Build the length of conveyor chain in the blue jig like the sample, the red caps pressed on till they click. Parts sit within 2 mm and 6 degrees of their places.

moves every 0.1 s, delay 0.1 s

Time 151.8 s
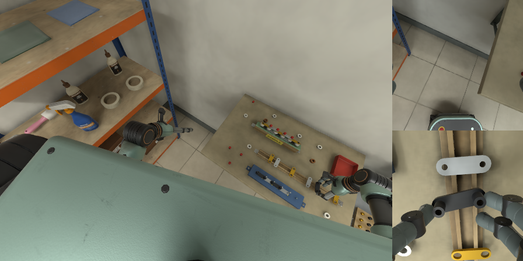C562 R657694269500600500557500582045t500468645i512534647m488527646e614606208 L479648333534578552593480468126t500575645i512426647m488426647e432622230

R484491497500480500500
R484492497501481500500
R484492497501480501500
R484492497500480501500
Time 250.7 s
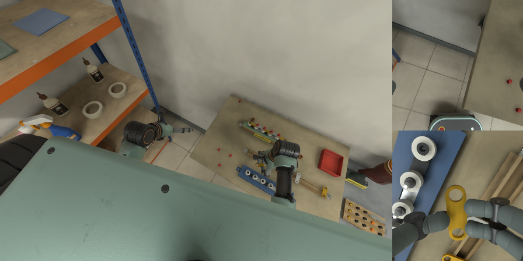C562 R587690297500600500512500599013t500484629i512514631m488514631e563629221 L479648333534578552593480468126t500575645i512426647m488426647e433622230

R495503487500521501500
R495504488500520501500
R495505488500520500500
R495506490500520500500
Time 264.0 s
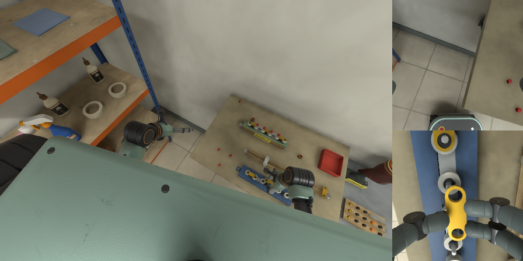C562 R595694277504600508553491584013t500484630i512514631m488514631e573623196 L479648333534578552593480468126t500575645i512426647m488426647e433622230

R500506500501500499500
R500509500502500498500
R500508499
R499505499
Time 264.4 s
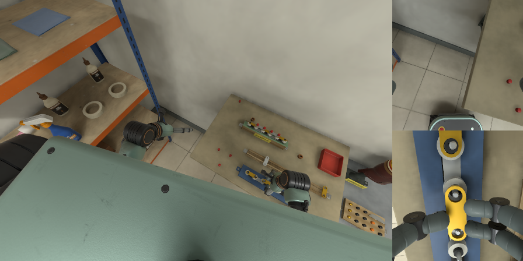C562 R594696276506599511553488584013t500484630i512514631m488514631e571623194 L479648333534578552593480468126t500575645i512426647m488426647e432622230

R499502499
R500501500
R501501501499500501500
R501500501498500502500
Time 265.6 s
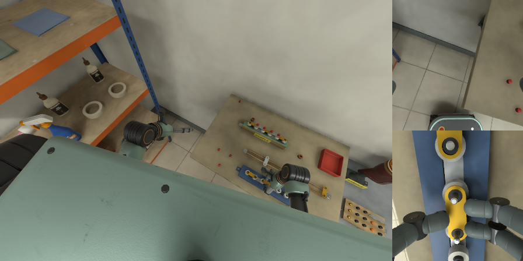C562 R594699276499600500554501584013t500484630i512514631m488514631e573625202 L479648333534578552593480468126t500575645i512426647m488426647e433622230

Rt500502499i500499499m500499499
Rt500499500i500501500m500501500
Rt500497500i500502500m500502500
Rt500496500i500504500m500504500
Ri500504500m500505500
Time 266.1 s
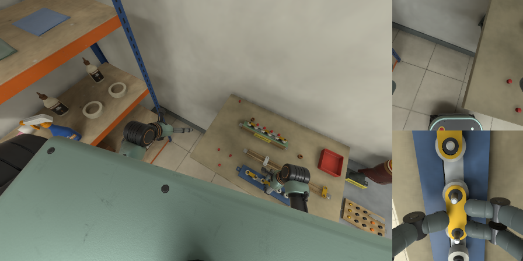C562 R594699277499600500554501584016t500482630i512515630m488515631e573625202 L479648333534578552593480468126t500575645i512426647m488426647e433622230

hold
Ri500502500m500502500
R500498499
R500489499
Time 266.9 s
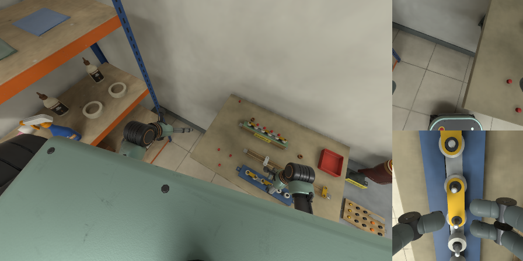C562 R596693276499600500551500586022t500480630i512519631m488519631e577624200 L479648333535578552593480468126t500575645i512426647m488426647e433622230

R530494496500481500500
R531498496500481500500
R531499495500481500500
R531499495501481500500
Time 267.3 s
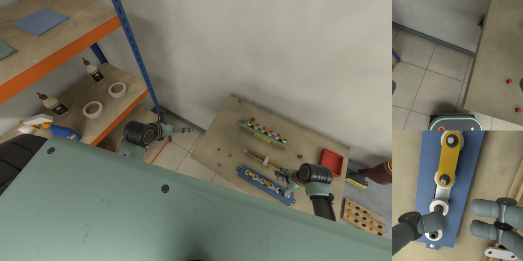C562 R609690274499600500523501597022t500480630i512519631m488519631e593618198 L479648333534578552593480468126t500575645i512426647m488426647e432622230

R530499495501481500500
R530500495500482500500
R531501496500481499500
R531503496500481499500
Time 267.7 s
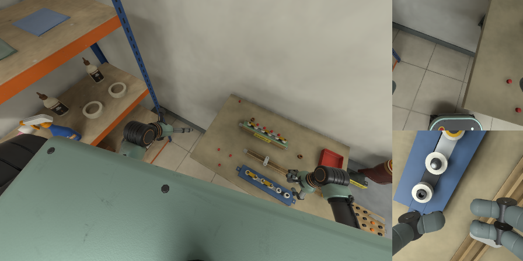C562 R622690272499600500497500600022t500480630i512520631m488519631e602612198 L479648333535578552593480468126t500575645i512426647m488426647e432622230

R530503495500481500500
R530503495500482500500
R530503495500481499500
R530504495501481499500
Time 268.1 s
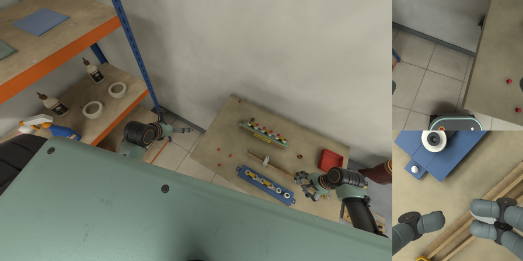C562 R635692270499600500471500596022t500480630i512520631m488519631e608609200 L479648333534578552593480468126t500575645i512426647m488426647e432622230

R530503496501481500500
R529503496500482500500
R530503496500481499500
R530504495500481499500
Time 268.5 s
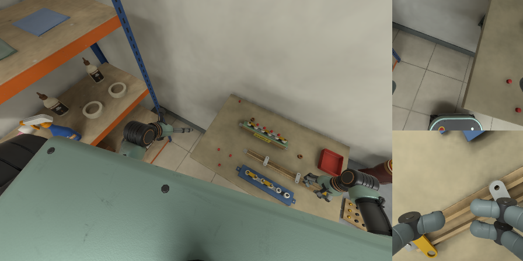C562 R648694269499600500446500584022t500480630i512520631m488519631e612607204 L479648333534578552593480468126t500575645i512426647m488426647e432622230

R530504495500481499500
R530505495500481500500
R529505495500481500500
R525505496500483499500
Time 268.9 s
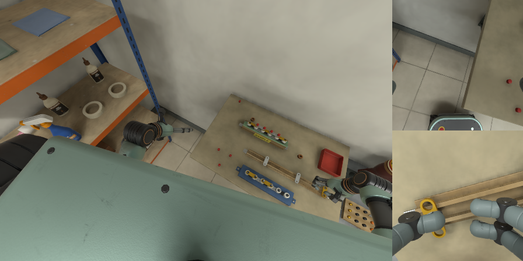C562 R660696267499600500426499567022t500480630i512520631m488519631e615606211 L479648333534578552593480468126t500575645i512426647m488426647e432622230

R521504497500486499500
R511502498500492499500
hold
hold
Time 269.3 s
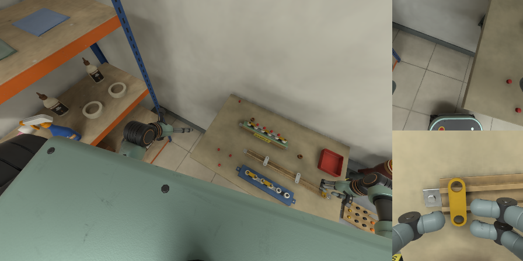C562 R668698266500600500416500554022t500480630i512520631m488519631e616606215 L479648333534578552593480468126t500575645i512426647m488426647e432622230

hold
hold
hold
hold
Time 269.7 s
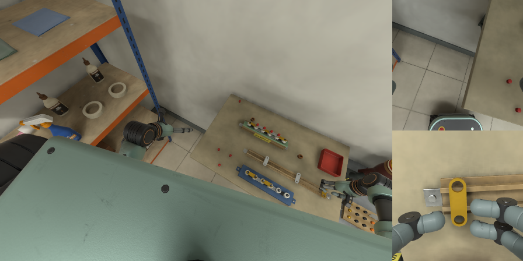C562 R668698266500600500416500554022t500480630i512520631m488519631e616606215 L479648333534578552593480468126t500575645i512426647m488426647e432622230

hold
R498504499
R496510499
R496512500
R498510500
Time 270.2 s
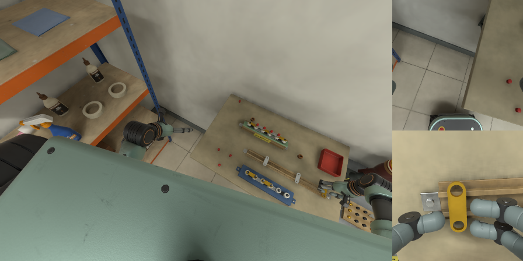C562 R667701266500600500416500554022t500480630i512520631m488519631e614607217 L479648333534578552593480468126t500575645i512426647m488426647e432622230

R499507500
R499505500500499500500
hold
R499500499
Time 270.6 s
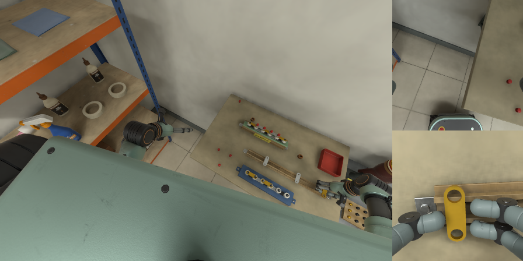C562 R667704266500600500416500554022t500480630i512519630m488519631e614608220 L479648333534578552593480468126t500575645i512426647m488426647e432622230

hold
Rt500505500i500495500m500495500
hold
R499499499m500495500
Rt500501500i500495500m500495500
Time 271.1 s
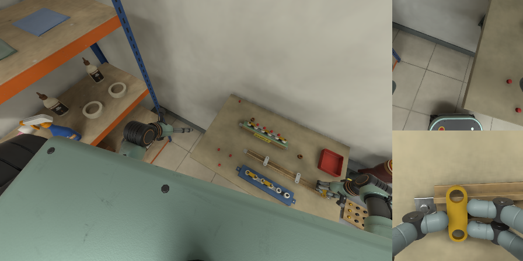C562 R667704266500600500416500554014t500483630i512515631m488515631e614608220 L479648333534578552593480468126t500575645i512426647m488426647e432622230

Rt500500499i500499499m500499499
Rt500502498i500498499m500498499
hold
Rt500503498i500498499m500498499
Rt500503499
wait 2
R499496499
R498493499500502500500
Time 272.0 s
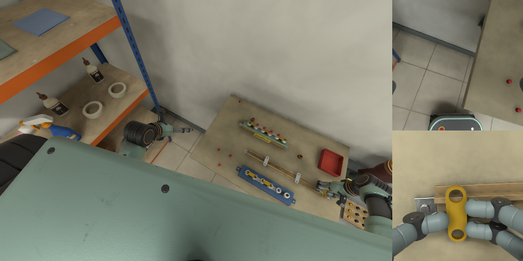C562 R667704266500600500416500554013t500484629i512514630m488514630e614608219 L479648333534578552593480468126t500575645i512426647m488426647e432622230

R491490500500508500500
R484488500500515500500t500503499i500497499m500497499
R479489499501519500500t500504498m500496498
R478490499501521500500i500496499
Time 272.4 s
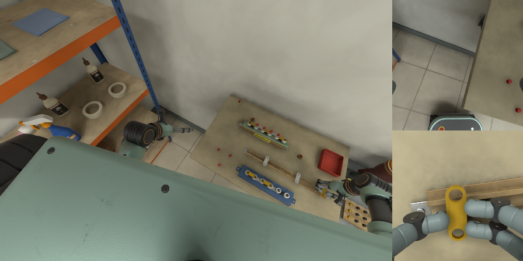C562 R662700266500600500426500568013t500484629i512514630m488514630e613607212 L479648333534578552593480468126t500575645i512426647m488426647e432622230

R478492500500520500500t500505497m500495498
R477493500500520500500
R476494500500520500500i500496498
R477494499500520501500
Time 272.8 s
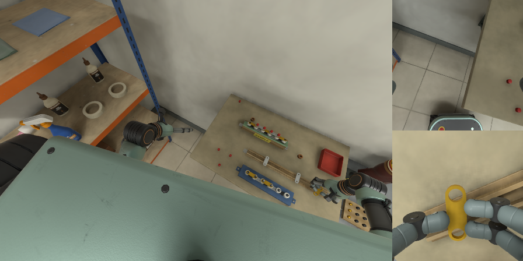C562 R653697266501600500449500586013t500484629i512514630m488514630e612607205 L479648333534578552593480468126t500575645i512426647m488426647e432622230

R478494500500520501500
R477494500500521500500
R476494500500521500500
R477494500500520500500
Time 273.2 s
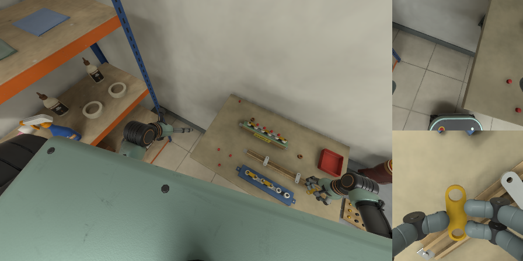C562 R644695266500600500475500597013t500484629i512514630m488514630e610607201 L479648333534578552593480468126t500575645i512426647m488426647e432622230

R477494499500520500500
R478495500501520500500
R477495500501520501500
R477494500500520501500
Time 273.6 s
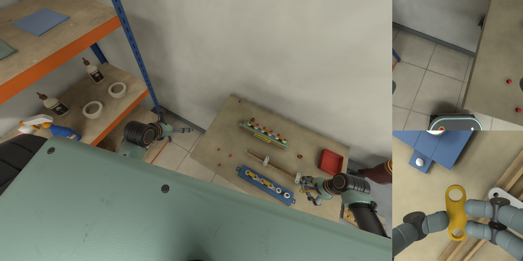C562 R635694267500600501504499600013t500484629i512514630m488514630e608607197 L479648333534578552593480468126t500575645i512426647m488426647e432622230

R477494500500520500500
R477494500500520500500
R477496499500520500500
R478497499500520500500
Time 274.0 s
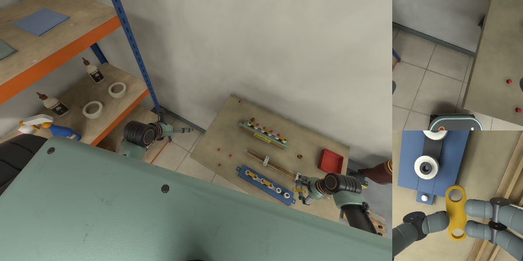C562 R626692267500600501531499595013t500484629i512514630m488514630e605609194 L479648333534578552593480468126t500575645i512426647m488426647e432622230

R480502500500519500500
R483506500500517500500
R489506500500511501500
hold
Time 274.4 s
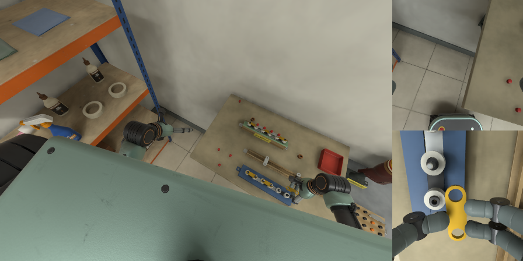C562 R619694267500600500552500585013t500484629i512514630m488514630e600612193 L479648333534578552593480468126t500575645i512426647m488426647e433622230

hold
hold
hold
R492499497503500498500
R484499494506501496500
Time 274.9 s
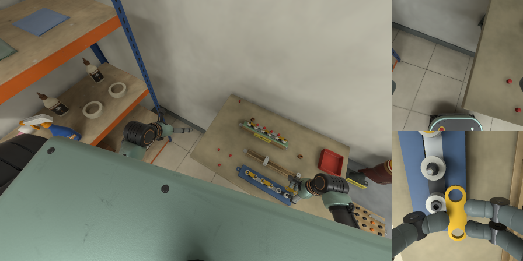C562 R618694267500600502553498585013t500484629i512514630m488514630e599612192 L479648333534578552593480468126t500575645i512426647m488426647e432622230

R479499492507502496500
R481499493507502496500
R488500496505502498500
R495503498
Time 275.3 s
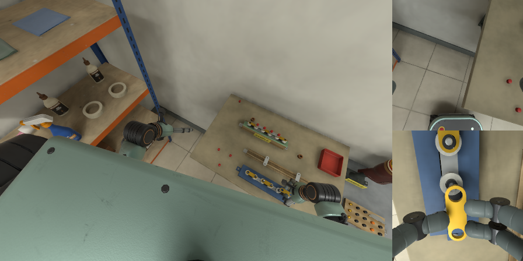C562 R612694265506599511555488583013t500484629i512514630m488514630e595610185 L479648333535578552593480468126t500575645i512426647m488426647e433622231

R499506500502500499500
R500509500502499498500
R499508499
R499505500
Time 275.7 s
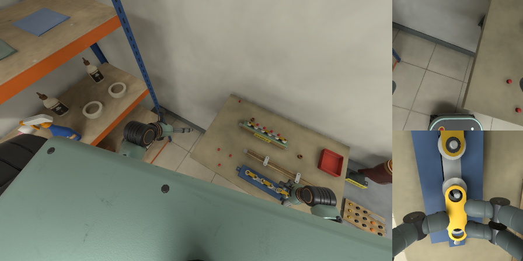C562 R612697264507599513554485583013t500484629i512514630m488514630e593611184 L479648333534578552593480468126t500575645i512426647m488426647e432622230

hold
R500501500
R500501500499501501500
R500501501498501502500
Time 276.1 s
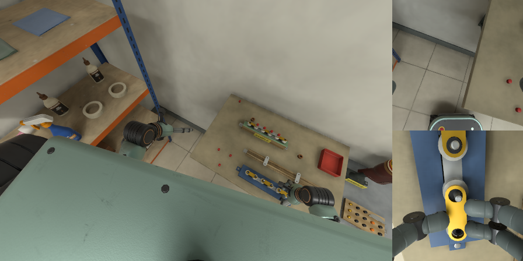C562 R612698265507599513554485583013t500484629i512514630m488514630e592612185 L479648333534578552593480468126t500575645i512426647m488426647e433622230

R500500501495500503500
R500501501493500504500
R500501500493500504500
R499501500494500504500
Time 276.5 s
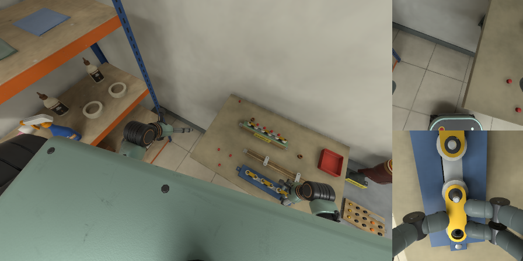C562 R612698265502600505555495583013t500484629i512514630m488514630e592614190 L479648333534578552593480468126t500575645i512426647m488426647e433622230

hold
hold
hold
R499496499
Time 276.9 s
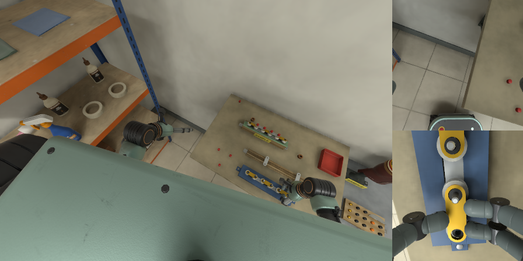C562 R612698265500600502555499583013t500483629i512514630m488514630e593615191 L479648333534578552593480468126t500575645i512426647m488426647e433622230

R499492499
R500488499
R501488500
R508491502500499502500
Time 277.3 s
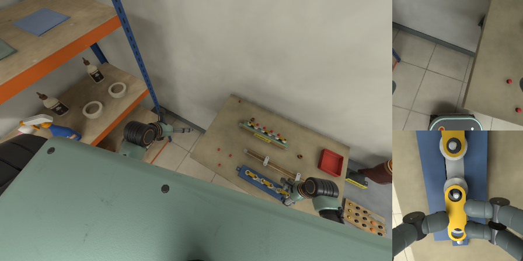C562 R612695265500600502555499583013t500483629i512514630m488514630e595613190 L479648333534578552593480468126t500575645i512426647m488426647e432622230

R515495504500498505500
R519497506500498506500
R517498506500499505500
R510498504
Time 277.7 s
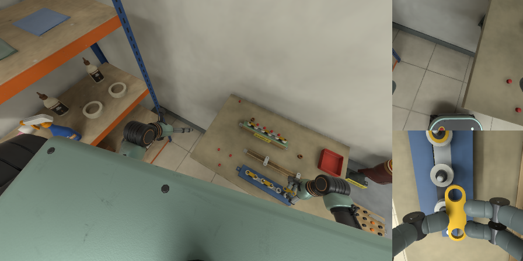C562 R618694267493600501553503584013t500483629i512514630m488514630e602611193 L479648333534578552593480468126t500575645i512426647m488426647e432622230

R504498501
hold
hold
hold
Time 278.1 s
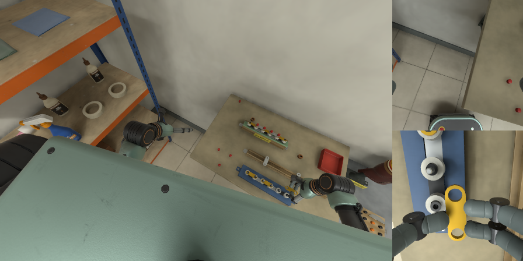C562 R620693267492600502553503584013t500483629i512514630m488514630e603610194 L479648333534578552593480468126t500575645i512426647m488426647e432622230

hold
R499500500
hold
hold
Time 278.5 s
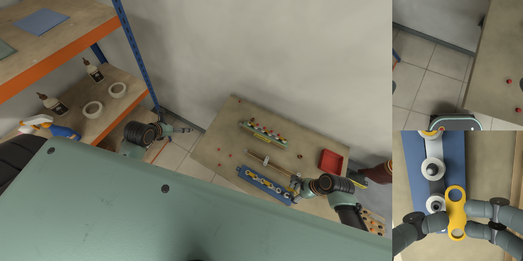C562 R619694267492600502553503584013t500483629i512514630m488514630e603610194 L479648333534578552593480468126t500575645i512426647m488426647e432622230

hold
R491499496503500497500
R483500494505500494500
R479500492506500493500
R480499493506500493500
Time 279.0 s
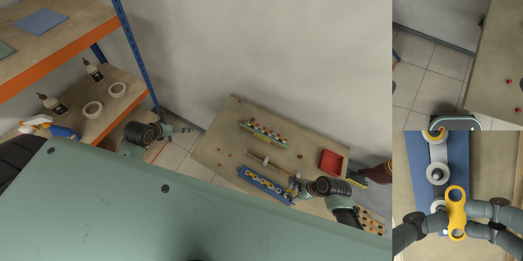C562 R616694266496600505553498585013t500483629i512514630m488514630e600610190 L479648333534578552593480468126t500575645i512426647m488426647e432622230

R487500495
R495503498502500498500
R500507500502500499500
R500509500502500499500
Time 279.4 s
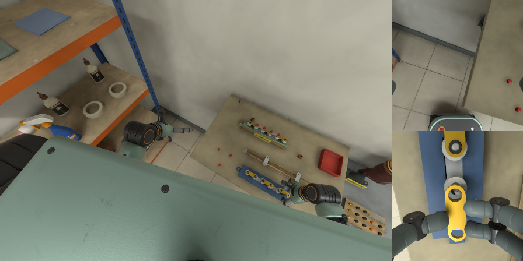C562 R612695265503599511553489584013t500483629i512514630m488514630e595610185 L479648333535578552593480468126t500575645i512426647m488426647e433622231

R499507500502500499500
R499505499
hold
R500501500
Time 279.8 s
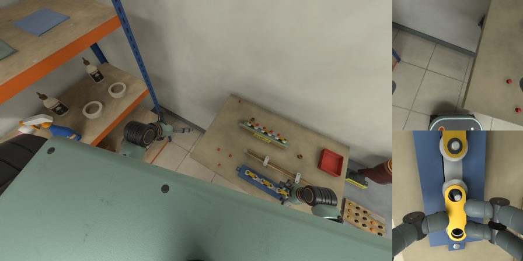C562 R612698265504599513553487584013t500483629i512514630m488514630e593611185 L479648333534578552593480468126t500575645i512426647m488426647e432622230

R500500501499500501500
R500501502497500502500
R501501501494500503500
R500501501493500504500
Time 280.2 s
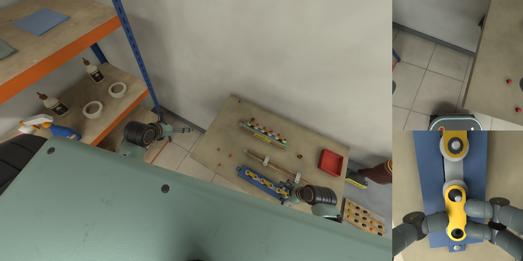C562 R612698265503599511553489584013t500483629i512514630m488514630e593612186 L479648333534578552593480468126t500575645i512426647m488426647e433622230

R500501500493500504500
R499500500494500504500
hold
hold
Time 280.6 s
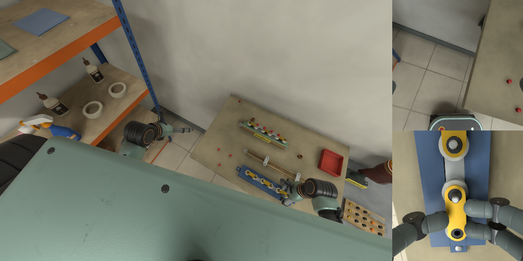C562 R612699265497600501553501585013t500483629i512514630m488514630e594615192 L479648333534578552593480468126t500575645i512426647m488426647e432622230

hold
hold
Rt500505498i500497499m500497499
Rt500502500i500499500m500499500
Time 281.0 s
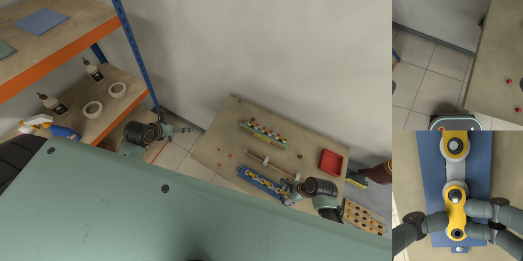C562 R612699265497600501553501585013t500483629i512514630m488514630e594615192 L479648333534578552593480468126t500575645i512426647m488426647e432622230

Rt500499500i500501500m500501500
Rt500497500i500502500m500502500
Rt500496500i500504500m500504500
Ri500504500m500504500
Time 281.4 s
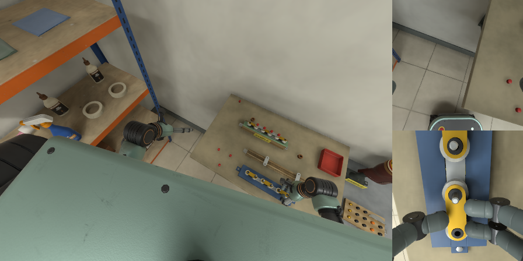C562 R612699265497600501553501585016t500482630i512515630m488515630e594615192 L479648333534578552593480468126t500575645i512426647m488426647e432622230

hold
Ri500502500m500502500
R500498500
R500490500
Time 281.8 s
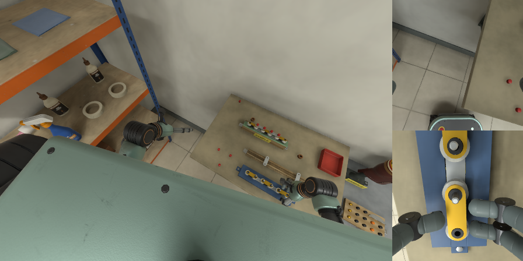C562 R612699265497600501553501585022t500480630i512518630m488518630e594615192 L479648333534578552593480468126t500575645i512426647m488426647e432622230

R499481501500499500500i500501500m500501500
R498480506500492500500
R496486512500485500500
R495490517500481499500
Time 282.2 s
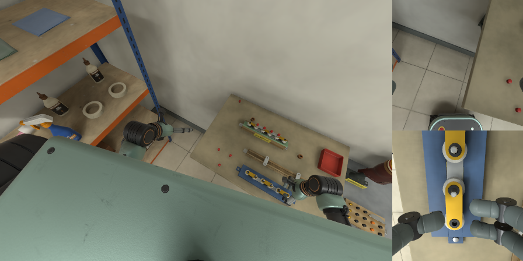C562 R611692268497600501544501590023t500479630i512519630m488519630e596614192 L479648333534578552593480468126t500575645i512426647m488426647e432622231

R494492518500480499500
R494495519500480499500
R494497519500480500500
R494499519500480500500
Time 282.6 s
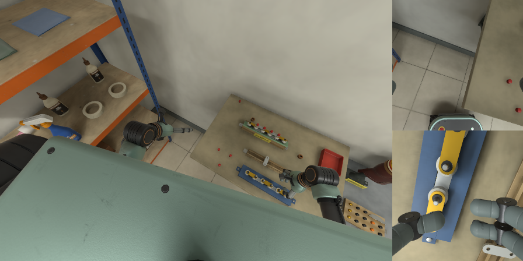C562 R609690275497600500517500598023t500479630i512519630m488519630e592618199 L479648333534578552593480468126t500575645i512426647m488426647e433622230

R494499519501480500500
R494499520501480499500
R495500519500479499500
R494501519500480499500
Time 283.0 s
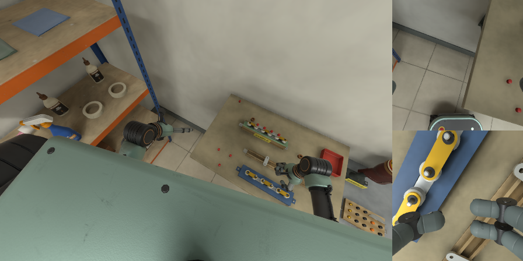C562 R607690283498600500489500599023t500479630i512519630m488519630e587623207 L479648333534578552593480468126t500575645i512426647m488426647e432622230

R494501519500480500500
R494502518501480500500
R495504518501480499500
R495506518501480499500
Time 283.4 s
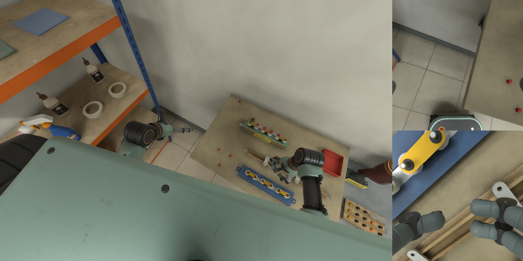C562 R605692291498600500461500592023t500479630i512519630m488519630e582625216 L479648333534578552593480469126t500575645i512426647m488426647e433622230

R495506518500480499500
R495507517500480500500
R494507517500480500500
R495506517501480499500
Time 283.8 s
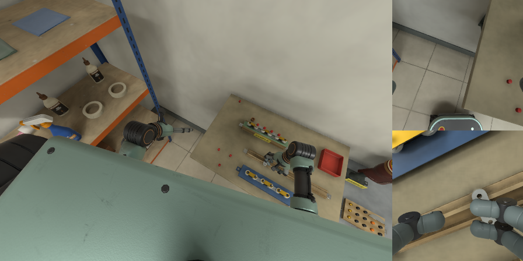C562 R604694298499600499439500580023t500479630i512519630m488519630e579626222 L479648333534578552593480469126t500575645i512426647m488426647e433622230

R494506518501480499500
R495506517501480499500
R495505515500482500500
R497503509500489500500
